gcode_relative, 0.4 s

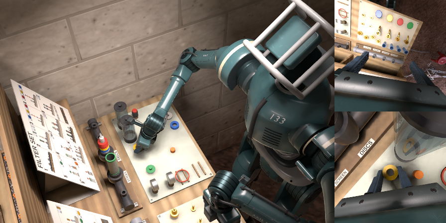R 409 -406 19, 33 -27 -91, -63 -77 0, 39. L 406 199 413, 0 0 -100, 0 100 0, 110. Base. Camera 721 586 1530, -27 -57 -78, -88 48 -5

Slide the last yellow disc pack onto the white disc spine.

T1 G91 G1 X0.6 Y-0.3 Z75.3 A0.0 B0.0 C0.0 S35.6
